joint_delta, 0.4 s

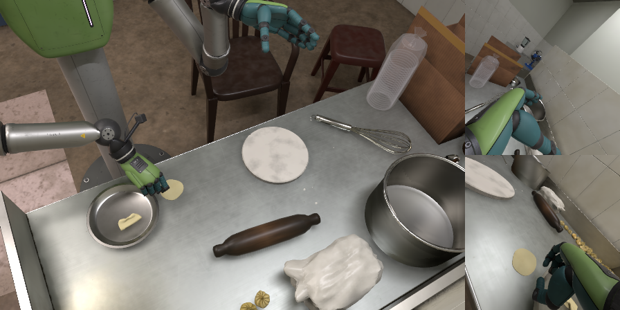R joints 66 15 -102 96 22 -55 72, 496 95 39, 10 4 -99, 84 54 10, 13, tips 17 27 106, 17 66 107, 6 44 74, -10 40 66, -22 39 60. L joints 28 27 15 135 -6 -91 102, 513 445 484, 99 -3 -16, -2 -100 3, 96, tips 15 12 123, 21 -106 124, 4 -106 125, -13 -107 122, -28 -104 102. Camera 1025 75 978, -49 25 -83, 38 92 5

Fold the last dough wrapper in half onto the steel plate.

R515460487469573528443501t500500500i500500500m500500500r500500500l500500500 L500500501500501501500500
